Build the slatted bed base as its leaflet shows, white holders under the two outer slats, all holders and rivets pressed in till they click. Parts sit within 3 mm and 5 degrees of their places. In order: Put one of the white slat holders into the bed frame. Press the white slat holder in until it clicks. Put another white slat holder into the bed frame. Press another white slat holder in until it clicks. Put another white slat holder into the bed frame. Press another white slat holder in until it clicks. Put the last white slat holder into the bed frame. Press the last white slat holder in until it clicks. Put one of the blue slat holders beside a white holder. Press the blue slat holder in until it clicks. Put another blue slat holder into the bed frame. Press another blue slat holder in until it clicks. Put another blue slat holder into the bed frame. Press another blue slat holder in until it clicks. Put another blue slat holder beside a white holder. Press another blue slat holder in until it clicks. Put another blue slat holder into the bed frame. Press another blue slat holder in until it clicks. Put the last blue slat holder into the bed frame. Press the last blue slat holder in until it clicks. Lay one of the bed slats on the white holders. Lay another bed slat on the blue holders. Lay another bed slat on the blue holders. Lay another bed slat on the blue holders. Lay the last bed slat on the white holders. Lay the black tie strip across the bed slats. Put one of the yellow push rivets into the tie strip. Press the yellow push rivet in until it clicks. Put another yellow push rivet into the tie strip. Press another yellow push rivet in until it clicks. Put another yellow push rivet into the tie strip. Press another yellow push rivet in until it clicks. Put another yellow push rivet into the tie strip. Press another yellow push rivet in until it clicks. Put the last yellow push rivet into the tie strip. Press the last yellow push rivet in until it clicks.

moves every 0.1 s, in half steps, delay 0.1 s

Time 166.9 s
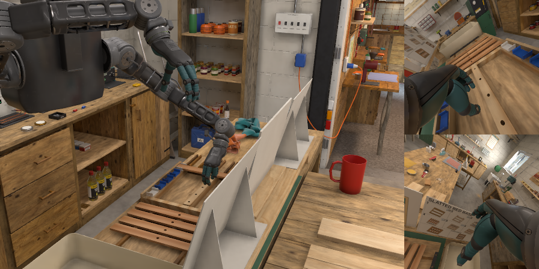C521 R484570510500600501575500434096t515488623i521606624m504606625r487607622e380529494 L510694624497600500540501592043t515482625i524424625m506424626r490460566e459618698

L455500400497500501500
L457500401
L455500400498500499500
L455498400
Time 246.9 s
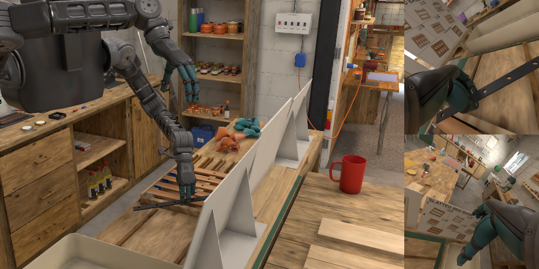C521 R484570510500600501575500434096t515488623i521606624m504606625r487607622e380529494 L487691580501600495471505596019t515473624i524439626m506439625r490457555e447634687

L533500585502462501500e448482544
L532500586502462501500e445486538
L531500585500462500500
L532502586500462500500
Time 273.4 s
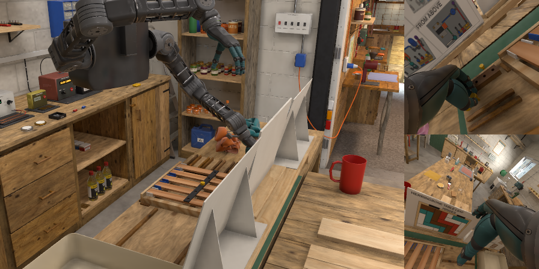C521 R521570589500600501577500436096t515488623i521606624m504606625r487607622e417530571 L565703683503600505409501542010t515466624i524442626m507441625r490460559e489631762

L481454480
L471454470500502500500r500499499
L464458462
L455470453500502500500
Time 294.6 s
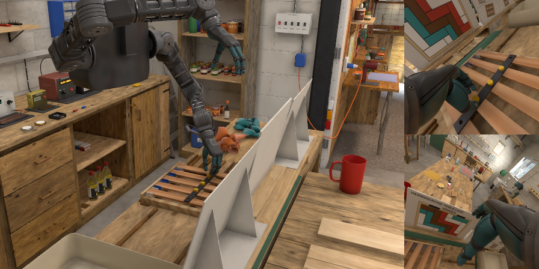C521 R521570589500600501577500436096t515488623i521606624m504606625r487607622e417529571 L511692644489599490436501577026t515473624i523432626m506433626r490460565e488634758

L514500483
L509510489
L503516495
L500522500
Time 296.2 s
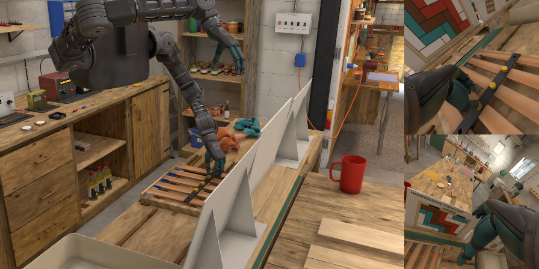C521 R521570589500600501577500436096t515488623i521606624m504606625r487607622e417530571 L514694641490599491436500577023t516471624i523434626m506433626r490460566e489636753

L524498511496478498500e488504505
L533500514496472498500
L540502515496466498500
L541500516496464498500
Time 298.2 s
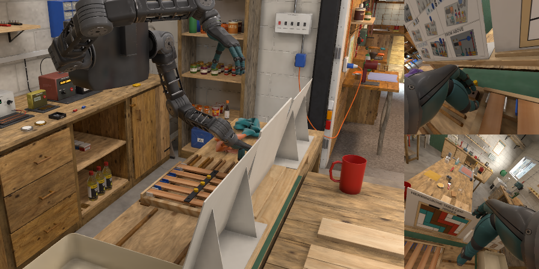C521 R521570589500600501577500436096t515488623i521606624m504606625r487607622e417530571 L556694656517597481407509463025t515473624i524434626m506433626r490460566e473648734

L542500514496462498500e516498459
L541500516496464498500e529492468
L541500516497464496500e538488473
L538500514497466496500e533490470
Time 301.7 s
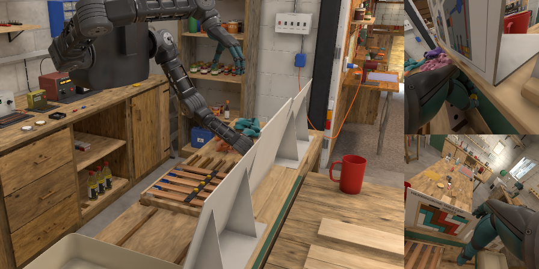C521 R521570589500600501577500436096t515488623i521606624m504606625r487607622e417529571 L580707659529595488437509423012t515469625i524443626m506441626r490460566e491641712

Lt502484495i498508497r500500497
Lm499509496r500500497
Lt501485495i499509497
Lr500500497
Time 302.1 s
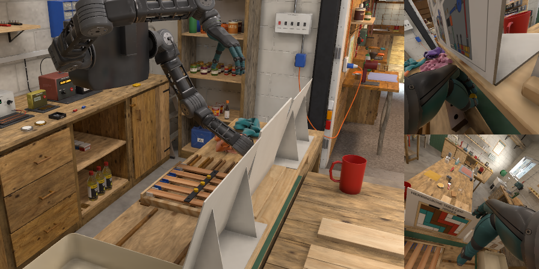C521 R521570589500600501577500436096t515488623i521606624m504606625r487607622e417529571 L580708659529595488437509423010t516466624i523442625m505441625r490460562e491641712

hold
Lr500499497
L497494501
L494484503498500499500
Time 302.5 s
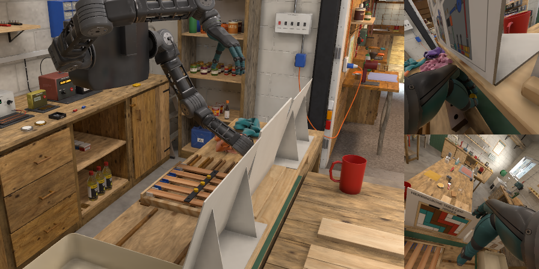C521 R521570589500600501577500436096t515488623i521606624m504606625r487607622e417529571 L580708659529595488437509423009t516466624i524444625m505441625r490459559e491641712

L486474501498504499500i498507498r500499498
L476468494499510497500
L467466489499514497500
L460464485499518497500
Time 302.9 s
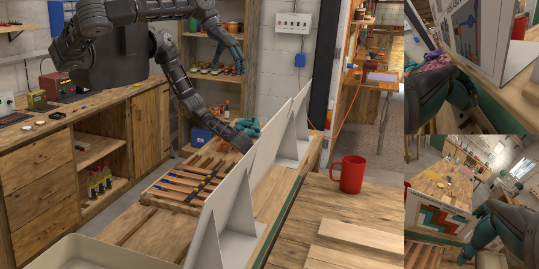C521 R521570589500600501577500436096t515488623i521606624m504606625r487607622e417529571 L577703659529595486435509425009t516466624i524444625m505441625r490458556e489642716

L460460482499518497500
L460460482501518498500
L462464481500518500500
L461468481498520499500
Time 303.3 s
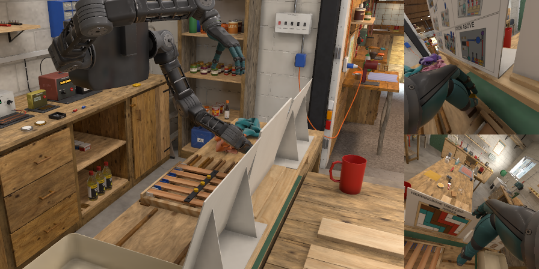C521 R521570589500600501577500436096t515488623i521606624m504606625r487607622e417530571 L568695655529594482426510433009t516466624i524444625m505441625r490458556e485644723

L458476477498522499500e492502527
L455490473500524500500e495502522
L451496464502526501500e493502517
L440498456502532501500e490502515
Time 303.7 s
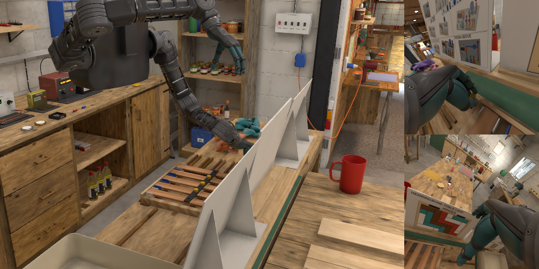C521 R521570589500600501577500436096t515488623i521606624m504606625r487607622e417530571 L560690650526594478417510446009t516466624i524444625m505441625r490458556e483645729

L434498450500536500500e491502516
L434498450500538500500
L433498452502538501500
L432496449502538501500
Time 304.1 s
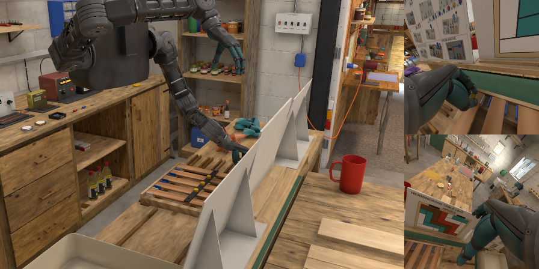C521 R521570589500600501577500436096t515488623i521606624m504606625r487607622e417530571 L546690640520594473406511468009t516466624i524444625m505441625r490458556e481646732

L432498449502538501500
L432498449500538500500e503498504
L431498451500538500500e506496501
L432496449499538502500e506498497
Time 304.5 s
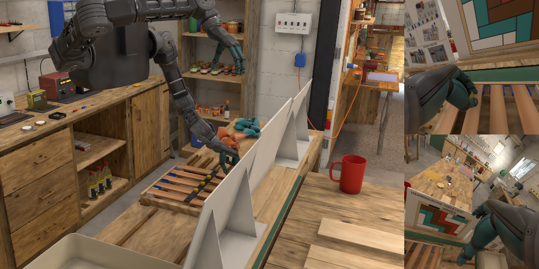C521 R521570589500600501577500436096t515488623i521606624m504606625r487607622e417530571 L532689630512595470401511494009t516466624i524444625m505441625r490458556e480646733

L432496449501538503500e507500492
L434496450502538501500e507500488
L434498450502538501500e508498486
L433498447500538500500e508498482
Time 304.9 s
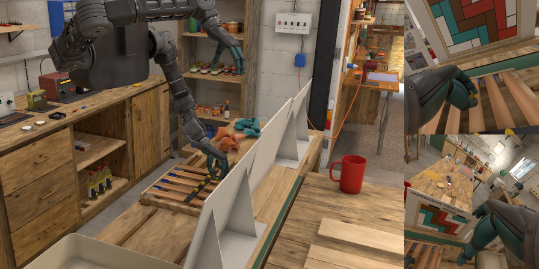C521 R521570589500600501577500436096t515488623i521606624m504606625r487607622e417530571 L517689619503595469403510521009t516466624i524444625m505441625r490458556e481646731

L435498448500536500500e510498478
L436498451502536501500t500485495i498508497r500499500
L440496456501534503500
L448498462501528503500
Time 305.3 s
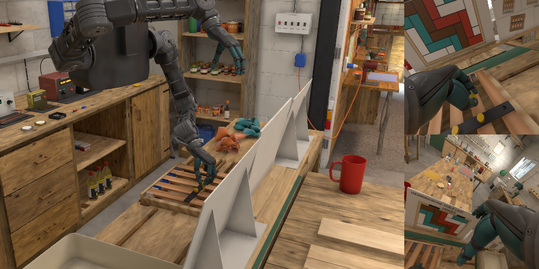C521 R521570589500600501577500436096t515488623i521606624m504606625r487607622e417530571 L503688609495595471412510546009t515466624i524444625m505441625r490458556e483645727

L458502468500522500500
L463508473500516500500
L470510476499510502500
L476514485499506502500
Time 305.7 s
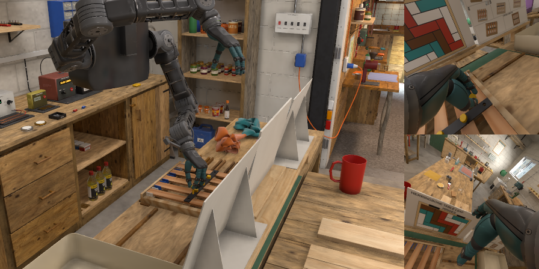C521 R521570589500600501577500436096t515488623i521606624m504606625r487607622e417530571 L493689602490596472421509560009t515466624i524444625m505441625r490457556e483645722

L485510490
hold
hold
hold
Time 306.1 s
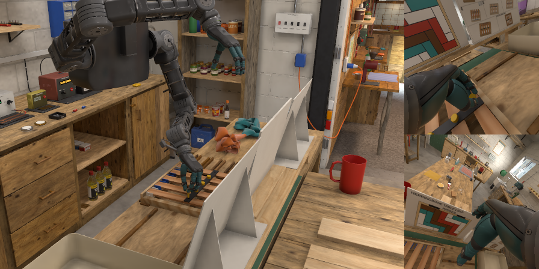C521 R521570589500600501577500436096t515488623i521606624m504606625r487607622e417530571 L490691599489595472423509563009t515466624i524444625m505441625r490457556e482646720

hold
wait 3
L503504499
L504506497503500499500
hold
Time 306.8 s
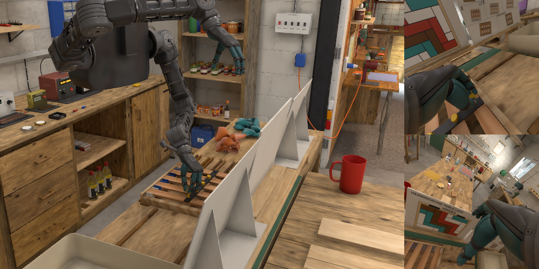C521 R521570589500600501577500436096t515488623i521606624m504606625r487607622e417530571 L490691599489595473422509563009t515466624i524444625m505441625r490457556e482646720

L501504498
L499508502
L499510502
L500510500
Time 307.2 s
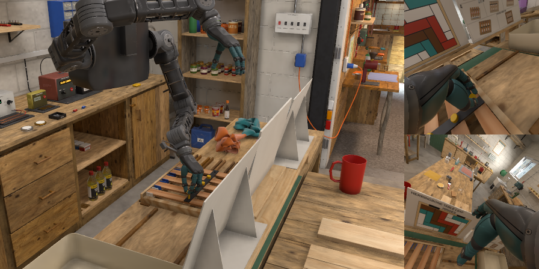C521 R521570589500600501577500436096t515488623i521606624m504606625r487607622e417530571 L490692599489596474422508563009t515466624i524444625m505441625r490457556e482646719

L500508500
L500508500
L500508500
hold
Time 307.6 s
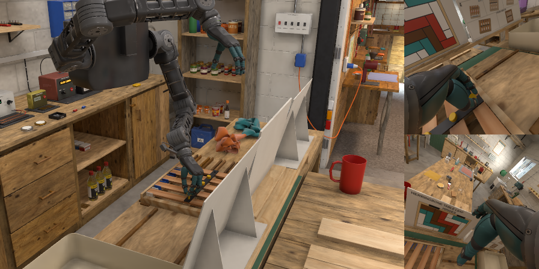C521 R521570589500600501577500436096t515488623i521606624m504606625r487607622e417530571 L491694599489596473423509563009t515466624i524444625m505441625r490457556e481646719

hold
L500504500
hold
Li498509496m501508497
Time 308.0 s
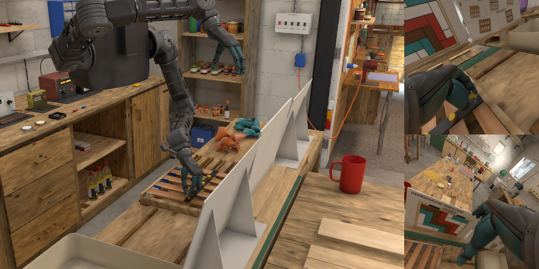C521 R521570589500600501577500436096t515488623i521606624m504606625r487607622e417530571 L491694599489596473422509563009t515466624i524444625m505441625r490457556e481646719

L499508502
L499510502e504498500
L499514502
L500514500
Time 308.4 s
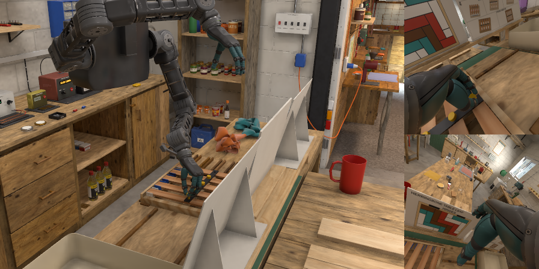C521 R521570589500600501577500436096t515488623i521606624m504606625r487607622e417530571 L491695599489596473422509563009t515467624i524444625m507441625r490457556e481646719

L498514499
L499514502
L499516502
Lt501488497i498506498m499506498
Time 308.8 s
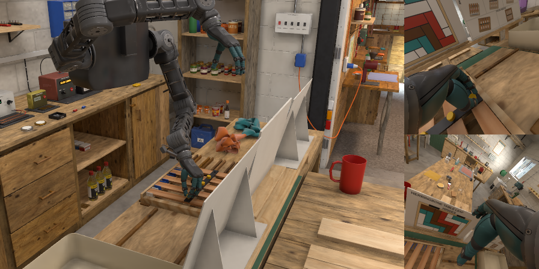C521 R521570589500600501577500436096t515488623i521606624m504606625r487607622e417530571 L491696599489596473423509563009t515467624i524444625m507441625r490457556e481646719

L499510502t500496499i499502499m500502499
L500504504t500501500i500499500m500499500
L500502504t500503500i500497500m501496500
L499500502t500505500i500495500m500495500
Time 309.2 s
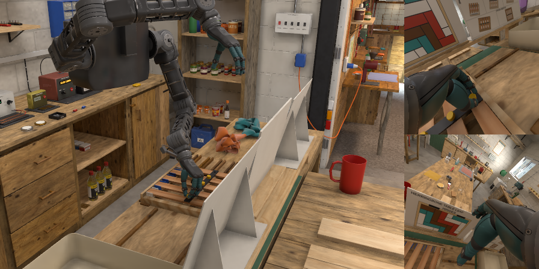C521 R521570589500600501577500436096t515488623i521606624m504606625r487607622e417530571 L491697599489596473423509563012t515468624i524443625m507440625r490457556e481646719

L500494500504500500500t500507500i500491500m500493500r500502504
L500488500510500499500t500503500i500491500r500501505
L499480497515500497500i500495500m500497500r500501505
L497478496518500496500r500501505
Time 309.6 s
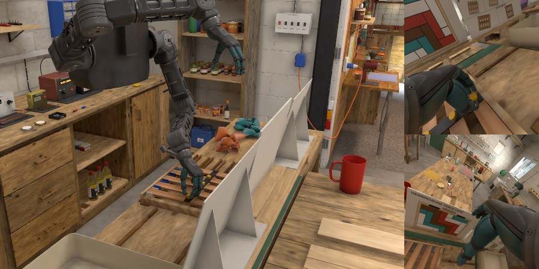C521 R521570589500600501577500436096t515488623i521606624m504606625r487607622e417530571 L491695599490597478422506563026t515474624i524433625m507433625r490458560e482646718

L499480497516500495500r500501505
L503486499514500496500r500501504
L509492491508500498500
L518496485
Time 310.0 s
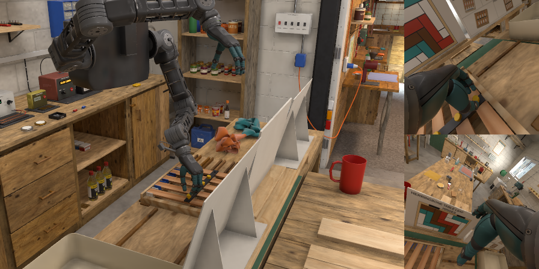C521 R521570589500600501577500436096t515488623i521606624m504606625r487607622e417530571 L491692599492599488422501563026t515473624i524433625m507433625r490460566e482645713

L520498484503500499500
L517500486
L509508491
L503518499
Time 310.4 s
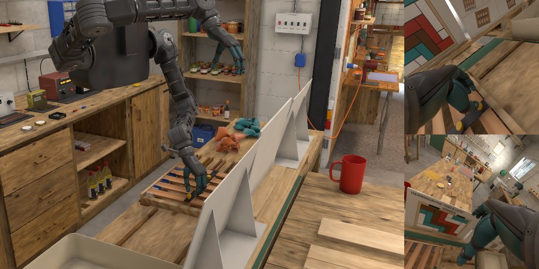C521 R521570589500600501577500436096t515488623i521606624m504606625r487607622e417530571 L494692596493599490422501563026t515473624i524433625m507433625r490460566e483644709

L499522502
L499522502
L501526503
L500532504t502499500
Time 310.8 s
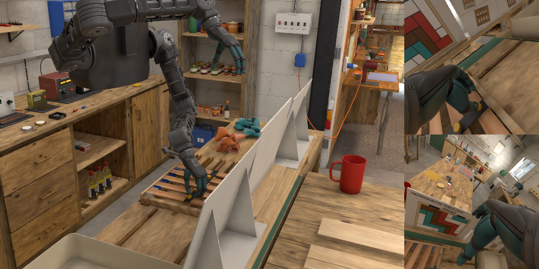C521 R521570589500600501577500436096t515488623i521606624m504606625r487607622e417529571 L495694596493599490423501563027t513474624i524433625m507433625r490460566e483644708

L498528504
Le502500501
Lt503497501
L499522506
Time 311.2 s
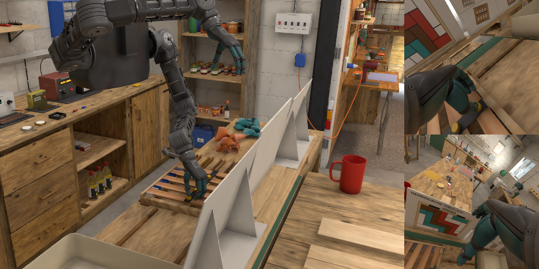C521 R521570589500600501577500436096t515488623i521606624m504606625r487607622e417529571 L495695595492599490423500563027t513475624i524433625m507433625r490460566e483644708

Lt504497501
Lt504496500
Lt505496500
L499516506
L499508506498498499500
L498500504t505496500
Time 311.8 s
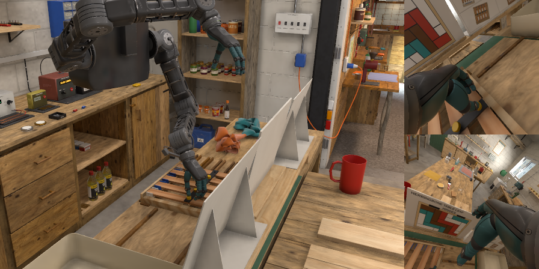C521 R521570589500600501577500436096t515488623i521606624m504606625r487607622e417530571 L495695596492599491423500563026t514474624i524433625m507433625r490460566e484643708

L499490502
L499482506
L503478515t498502500
L517484528t497503500
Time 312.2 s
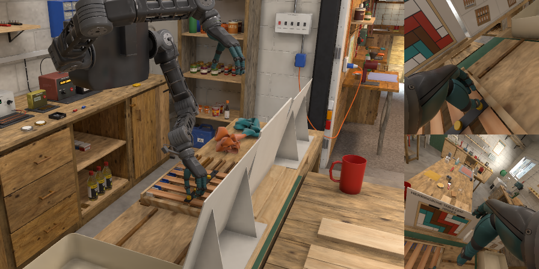C521 R521570589500600501577500436096t515488623i521606624m504606625r487607622e417530571 L494693597492599490422501563023t519470624i524433625m507433625r490460566e484644709

L532488538t497503500
L551490558
L563490571e538486571
L572490581t499500500e543478579
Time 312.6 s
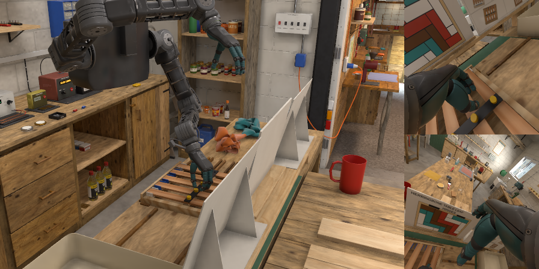C521 R521570589500600501577500436096t515488623i521606624m504606625r487607622e417530571 L502690606492599489422501563026t516473624i524433625m507433625r490460566e487643717

L577488584e541474582
L576488585e537470582
L576488585e533466580
L572488581e530462574
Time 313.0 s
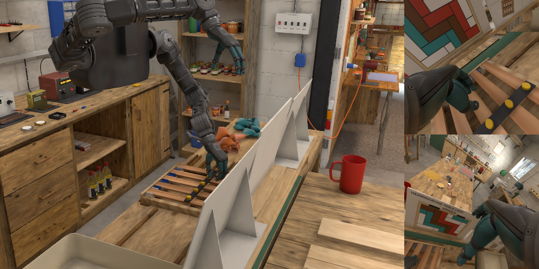C521 R521570589500600501577500436096t515488623i521606624m504606625r487607622e417530571 L518688624493599489422501563026t515473624i524433625m507433625r490460566e495638734

L566488575e527460567
L558490564e524462556
L547492551
L533494536
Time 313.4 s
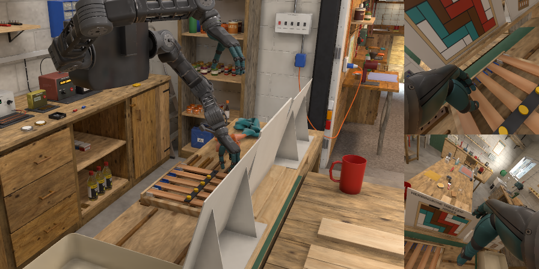C521 R521570589500600501577500436096t515488623i521606624m504606625r487607622e417530571 L531685639492599489422501563026t515473624i524433625m507433625r490460566e501630749

L521496523
L511500513
hold
hold
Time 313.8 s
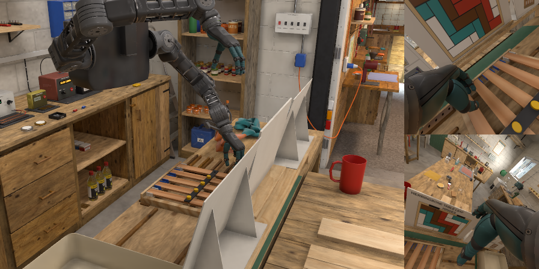C521 R521570589500600501577500436096t515488623i521606624m504606625r487607622e417530571 L535685643492599489422501563026t515473624i524433625m507433625r490460566e503627753

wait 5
Lt500501500i500498501m500501500
Lt500509502i499489503m499508496
Lt500523502i497475502m498521477
Lt500532499i493469498m499522461
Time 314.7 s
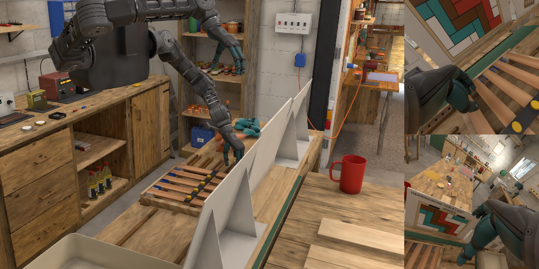C521 R521570589500600501577500436096t515488623i521606624m504606625r487607622e417530571 L535685643492599490422501563032t515478626i523425627m506438622r490460566e503627753

Lt500529497i493474496m499513459
Li498485497m501504477
Lt500508498i497494498m501500489
Lm501500495
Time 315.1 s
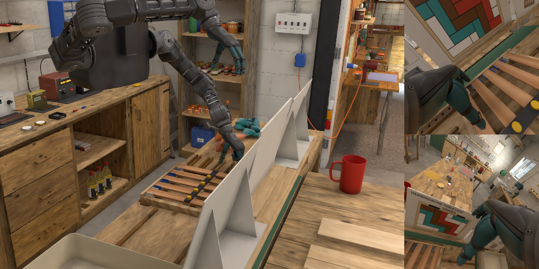C521 R521570589500600501577500436096t515488623i521606624m504606625r487607622e417530571 L535685643492599490422501563070t515511624i518395624m506457579r490460566e503627753

Li498500500
Lt500496501i499503501
Lt500484501i500512502
hold
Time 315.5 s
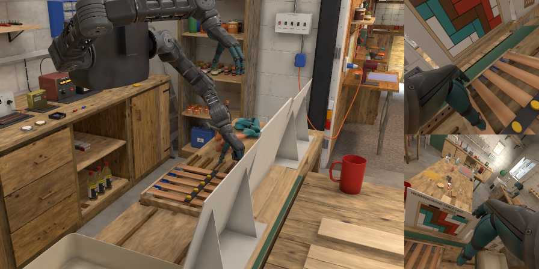C521 R521570589500600501577500436096t515488623i521606624m504606625r487607622e417530571 L535685643492599490422501563068t515509624i515396624m506457574r490460566e503627753

Lt500488500i500513500
Lt500489500i500511500
Lt500486500i500511500
Lt500486500i500512500
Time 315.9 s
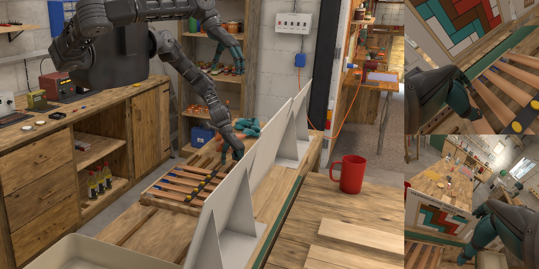C521 R521570589500600501577500436096t515488623i521606624m504606625r487607622e417530571 L535685643492599490422501563042t515491625i515413625m506457574r490460566e503627753

Lt500489500i500511500
Lt500491500i500512500
Lt500496500
Lt501497499i501506499m500500499r500500499
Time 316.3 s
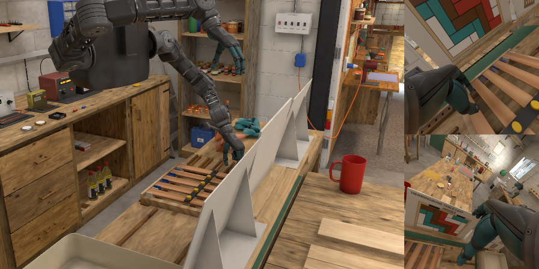C521 R521570589500600501577500436096t515488623i521606624m504606625r487607622e417530571 L535685643492599490422501563020t515477625i515427626m506457574r490460566e503627753

Lt500497500i500505500m500499500r500501500
Lt500496499i500506499m500500499r500500499
Lt500501500i499500500m500500501r500500501
Lt500497499i500503499m499500500
